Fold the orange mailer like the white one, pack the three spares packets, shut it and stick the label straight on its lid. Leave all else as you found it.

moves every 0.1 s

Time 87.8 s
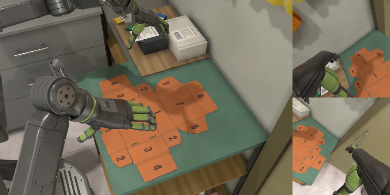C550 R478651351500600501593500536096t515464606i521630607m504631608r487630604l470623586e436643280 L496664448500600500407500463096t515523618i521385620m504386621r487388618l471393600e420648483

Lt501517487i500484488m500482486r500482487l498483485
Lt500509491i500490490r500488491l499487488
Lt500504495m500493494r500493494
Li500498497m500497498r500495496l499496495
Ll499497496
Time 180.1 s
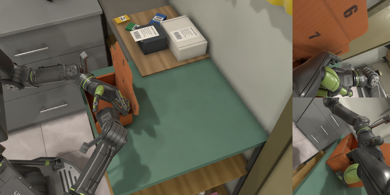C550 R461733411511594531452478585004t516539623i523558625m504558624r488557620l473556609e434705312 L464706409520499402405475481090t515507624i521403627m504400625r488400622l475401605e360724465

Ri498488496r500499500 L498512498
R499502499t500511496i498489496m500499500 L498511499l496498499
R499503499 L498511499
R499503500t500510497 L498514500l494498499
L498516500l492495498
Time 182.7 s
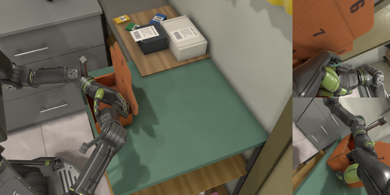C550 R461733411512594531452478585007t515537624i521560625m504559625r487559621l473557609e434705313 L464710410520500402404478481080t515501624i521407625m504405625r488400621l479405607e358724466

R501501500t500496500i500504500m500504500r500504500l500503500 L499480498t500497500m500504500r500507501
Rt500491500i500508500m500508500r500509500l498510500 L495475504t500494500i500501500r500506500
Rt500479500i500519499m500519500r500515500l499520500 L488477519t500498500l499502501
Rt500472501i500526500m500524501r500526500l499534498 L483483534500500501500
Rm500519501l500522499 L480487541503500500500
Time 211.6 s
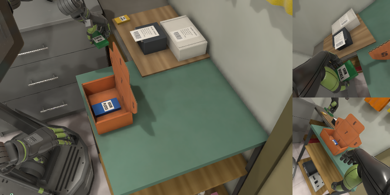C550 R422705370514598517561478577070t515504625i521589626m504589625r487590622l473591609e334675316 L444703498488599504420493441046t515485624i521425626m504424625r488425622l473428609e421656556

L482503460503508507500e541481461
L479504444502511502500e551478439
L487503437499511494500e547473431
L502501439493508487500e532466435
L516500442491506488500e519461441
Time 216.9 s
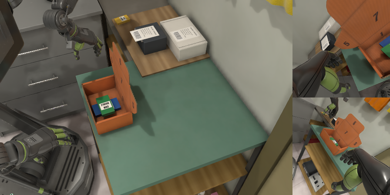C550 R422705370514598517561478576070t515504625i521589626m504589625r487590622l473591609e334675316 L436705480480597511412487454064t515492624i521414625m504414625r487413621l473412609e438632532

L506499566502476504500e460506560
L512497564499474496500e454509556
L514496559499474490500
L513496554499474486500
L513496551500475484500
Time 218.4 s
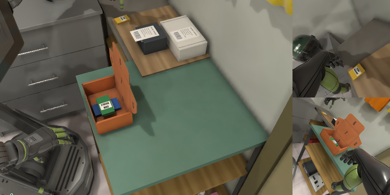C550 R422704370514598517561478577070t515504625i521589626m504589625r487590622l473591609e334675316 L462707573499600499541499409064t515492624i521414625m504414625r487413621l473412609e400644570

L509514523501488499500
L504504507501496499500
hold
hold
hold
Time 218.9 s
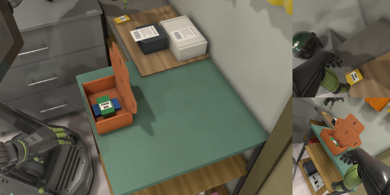C550 R422705370514598517561478577070t515504625i521589626m504589625r487590622l473591609e334675316 L463710577500600500548500412064t515492624i521414625m504414625r487413621l473412609e403644568

hold
L500500498
hold
L500499498
hold
hold
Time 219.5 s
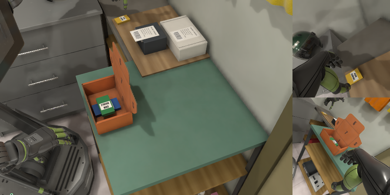C550 R422705370514598517561478577070t515504625i521589626m504589625r487590622l473591609e334675316 L464710576500600500547500412064t515492624i521414625m504414625r487413621l473412609e404644568

hold
L500517501
L499535502
L499541501
L500538500
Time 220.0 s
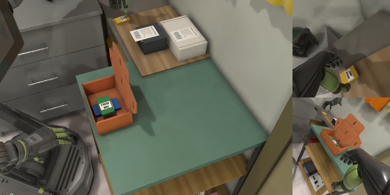C550 R422704370514598517561478577070t515504625i521589626m504589625r487590622l473591609e334675316 L464725577500600500547500412064t515492624i521414625m504414625r487413621l473412609e406646567

L500530500
L499522499
L499515499
L499511499
L500505500
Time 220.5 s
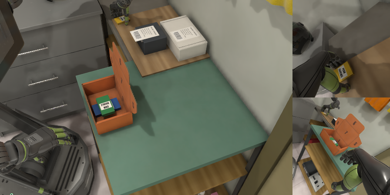C550 R422704370514598517561478577070t515504625i521589626m504589625r487590622l473591609e334675316 L464734577500600500547500412064t515492624i521414625m504414625r487413621l473412609e410650565

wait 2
Lm500500501
Lt500495500i500506500m500505501r500505500l500503500
L500502500
L500501500i500506500r500505500l500503500
L500500499t500495500i500505500m500505500r500505500l499503500
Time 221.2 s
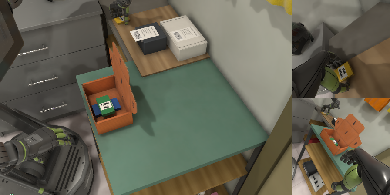C550 R422705370514598517561478577070t515504625i521589626m504589625r487590622l473591609e334675316 L463734577500600500548500412058t515490624i521419625m504415625r487418621l473415610e410650565

L500500499t500495500i500505500m500505500r500505500l499504500
Lt500495500i500505500r500505500
Li500504500m501500500r500505500l500503500
L500499499t500496500i500504500r500505500l500504500
Lt500496500i500504500r500505500
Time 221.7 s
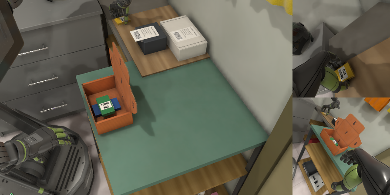C550 R422705370514598517561478577070t515504625i521589626m504589625r487590622l473591609e334675316 L463734577500600500547500412049t515485624i521426625m504415625r487426621l472421610e410650565

Lt500501500i500501500r500505500l500503500
Lt500495500i500501500m500502500r500499500
Lt500489499i500504500m500503500r500497500
Lt500484498i500506499m500504500r500498500
L500500500t501487498i500507499r500502499
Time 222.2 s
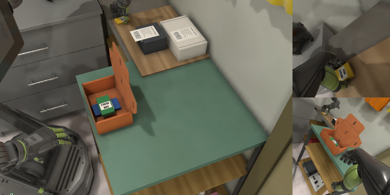C550 R422705370514598517561478577070t515504625i521589626m504589625r487590622l473591609e334675316 L464734577500600500547500412045t515482624i521426626m504418625r487425622l472424610e410650565

Lt501487497i500511498m500504499r500504499l500503500
Lt501487498m500504499
hold
hold
hold
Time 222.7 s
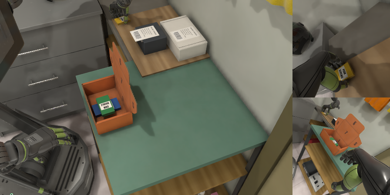C550 R422705370514598517561478577070t515504625i521589626m504589625r487590622l473591609e334675316 L464734577500600500547500412042t515482624i521427625m505423624r487426621l472426610e410650565

hold
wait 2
L500484500
L500469500
L499458500
L499452499
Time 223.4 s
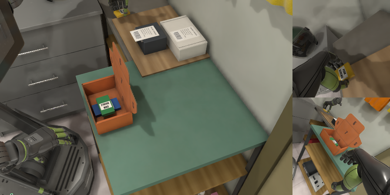C550 R422705370514598517561478577070t515504625i521589626m504589625r487590622l473591609e334675316 L464720577500600500547500412042t515482624i521427626m505423624r487426621l472426610e406647567

L499447497
L497448492500503500500
L492457475500510500500
L486469456501518501500
L482485442501524501500e493497502
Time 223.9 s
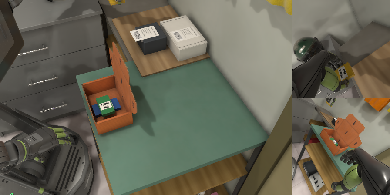C550 R422704370514598517561478577070t515504625i521589626m504589625r487590622l473591609e334675316 L459698563500600500529500404042t515482624i521427626m505423624r487426621l472426610e399644570

L479499434500527500500e497497501
L478505431499529500500e504496498
L478507430499529501500
L478507430499529501500
L478507430499529502500
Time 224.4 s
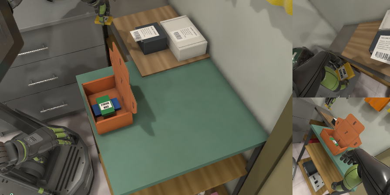C550 R422704370514598517561478577070t515504625i521589626m504589625r487590622l473591609e334675316 L447700526501600501476501403042t515482624i521427626m505423624r487426621l472426610e404642568

L479507432499528505500
L481507434500527509500e551485463
L482507435501526511500e555476448
L482506436502526511500e552469436
L485505434502526506500e547476429
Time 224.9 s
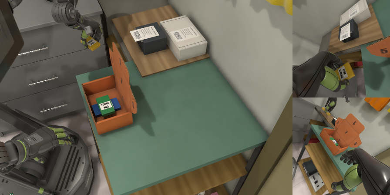C550 R422705370514598517561478577070t515504625i521589626m504589625r487590622l473591609e334674316 L437703491488599507433497426042t515482624i521427626m505423624r487426621l472426610e431631544

L490505432499524500500e539490428
L501504434494520494500t502486498i499511498e527499437
L513502438490516490500e517502451
L522501441492513493500e512503459
L528501442496511498500e508501459
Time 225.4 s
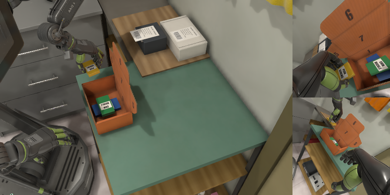C550 R422705370514598517561478577070t515504625i521589626m504589625r487590622l473591609e334674316 L443705456500600501412500452042t516481625i520427626m505423624r487427621l472426610e445629512

L530503442499510500500
L529507445499510500500
L520519461499507500500e506522473
L511528480499504500500
L504521493
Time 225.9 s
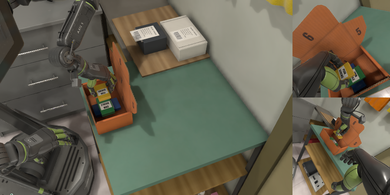C550 R422705370514598517561478577070t515504625i521589626m504589625r487590622l473591609e334674316 L454713435499600501407500463042t516481625i520427626m505423624r487427621l472426610e447636495

hold
Lt500487497r501502500
hold
hold
L500500501
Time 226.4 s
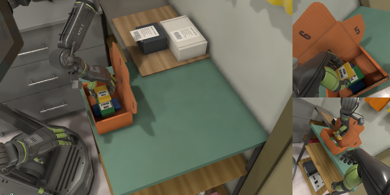C550 R422705370514598517561478577070t515504625i521589626m504589625r487590622l473591609e334674316 L454714435500600500407500463042t516481624i520427626m505423624r488426622l472426610e448638494

L501508501
L502523502
L502530502499500499500
L501526502
L499519501e500509493
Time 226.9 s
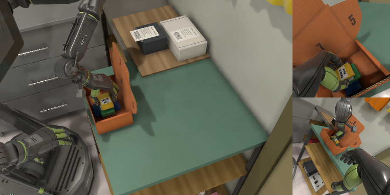C550 R422705370514598517561478577070t515504625i521589626m504589625r487590622l473591609e334674316 L455726436500600500407500463042t516481624i520427626m505423624r488426622l472426610e448645493

L499513500e500507495
L499507500e500506497
L498504501
hold
L499503502
hold
L499502502t500493499i500506499r500501500
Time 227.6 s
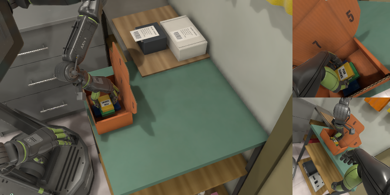C550 R422705370514598517561478577070t515504625i521589626m504589625r487590622l473591609e334674316 L456729435501600499407501463042t516482624i520427625m505423624r488427621l472426610e448647492

L499500502t500499500i500500501r500500501
L499499501t500502500i500498500m500498500r500498500l500498500
Lt500504500i500496500m500495500r500496500l500495500
Li500496499m500497500r500495499l500495500
Li500497500m500499500r500497500
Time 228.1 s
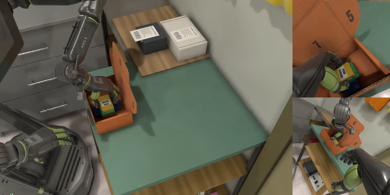C550 R422705370514598517561478577070t515504625i521589626m504589625r487590622l473591609e334674316 L456729435500600500407500463050t515485624i520423626m504419624r488423622l472422610e448647492

Lt500502500i500496500r500496500l500495500
Lm500500501l500495500
hold
hold
L499498502
L498498503
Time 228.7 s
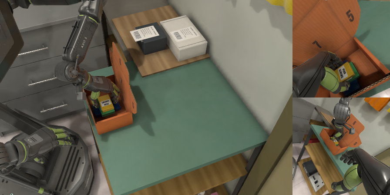C550 R422705370514598517561478577070t515504625i521589626m504589625r487590622l473591609e334674316 L455728436500600500407500463053t515487624i520419626m504419625r488419622l473417610e448647492

hold
hold
hold
Rt500489500i500511500m500512500r500511500l500508497 L496477500t500510500i501490500m500489500r500489500l500491499
Rt500479496i500523495m500524496r500523496l499519489 L491454499t500518501i501478500m500478500r500481500l500482494e498471502
Rt500475492i499527489m500530490r500531489l499524485 L487447502501505500500t500529495i500469493m500471496r500475497l500478490
